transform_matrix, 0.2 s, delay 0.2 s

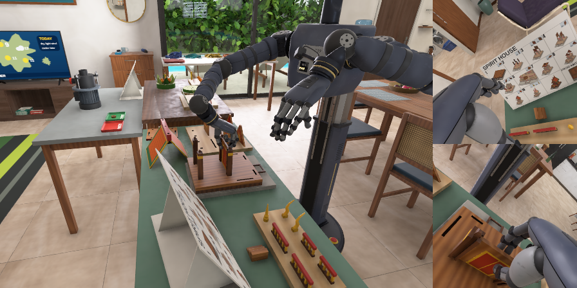R 496 -57 155, -3 3 -100, -95 30 4, 22, tips 15 28 124, 23 65 125, 6 65 126, -10 41 63, -22 40 56. L 550 320 382, 0 0 -100, -100 0 0, 96, tips 15 12 123, 21 -106 124, 4 -106 125, -13 -107 122, -28 -104 102. Base. Camera 1028 725 632, -47 -76 -44, -85 52 1
right matrix: -0.301 -0.953 -0.034 0.496 -0.953 0.300 0.034 -0.057 -0.022 0.042 -0.999 0.155; gripper: 0.022; thumb: 0.015 0.028 0.124; index: 0.023 0.065 0.125; middle: 0.006 0.065 0.126; ring: -0.010 0.041 0.063; little: -0.022 0.040 0.056
left matrix: 0.000 -1.000 0.000 0.550 -1.000 0.000 0.000 0.320 0.000 0.000 -1.000 0.382; gripper: 0.096; thumb: 0.015 0.012 0.123; index: 0.021 -0.106 0.124; middle: 0.004 -0.106 0.125; ring: -0.013 -0.107 0.122; little: -0.028 -0.104 0.102
base: 0.000 0.000 0.000

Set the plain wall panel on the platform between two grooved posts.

right matrix: -0.301 -0.953 -0.033 0.487 -0.953 0.300 0.034 -0.074 -0.023 0.042 -0.999 0.208; thumb: 0.015 0.027 0.124; index: 0.023 0.064 0.125; middle: 0.006 0.066 0.125; ring: -0.010 0.041 0.066; little: -0.022 0.040 0.059
left matrix: 0.000 -1.000 0.001 0.550 -1.000 0.000 0.000 0.320 0.000 -0.001 -1.000 0.382
